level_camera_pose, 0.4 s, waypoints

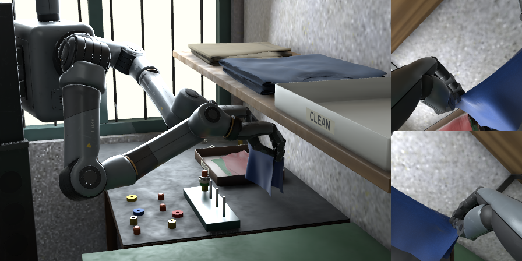R 202 473 1525, 50 86 11, 84 -51 21, 0, tips 17 50 119, 24 55 125, 6 53 124, -13 48 121. L 155 474 1706, 49 86 14, -83 50 -23, 0, tips 12 -42 120, 23 -47 124, 6 -56 122, -13 -48 121. Base. Camera 633, 0 26 97, 100 1 0
R551618631550586511584449521000t500500500i500500500m500500500r500500500 L539619677549586514417550477000t500500500i500500500m500500500r500500500 B500500500

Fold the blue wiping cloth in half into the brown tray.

R547618641550586511583448521000t506531478i498472485m500486493 L535618686549586513416550478000t511465478i498527484m500507496
